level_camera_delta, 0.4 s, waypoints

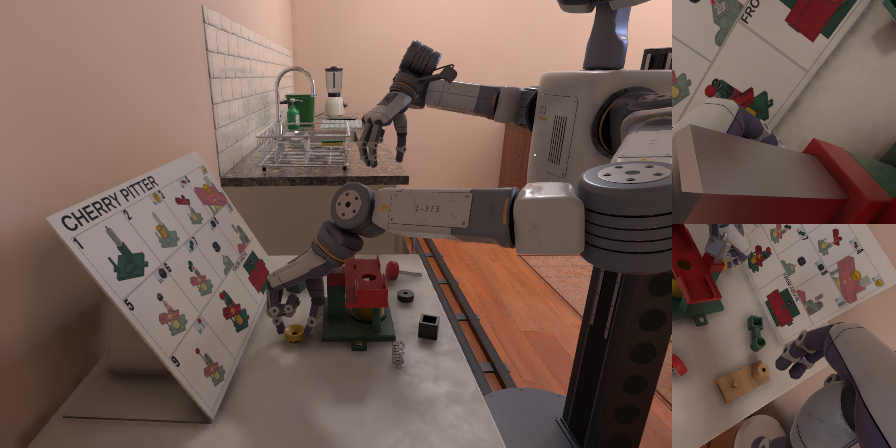R 105 169 910, 0 100 0, -82 0 -57, 62, tips 15 8 125, 24 85 126, 6 86 125, -10 40 66, -21 39 59. L -72 379 589, -5 98 -20, 97 0 -24, 18, tips 15 -23 125, 15 -68 126, 6 -43 75, -10 -40 66, -21 -39 59. Camera 402, 0 33 94, 100 1 0

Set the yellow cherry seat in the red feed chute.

R500500500500500500499t500499500i500500500m500500500r500500499l499500500 L500494500500500500483t502476493i503523492m500500495r500500496l500500497
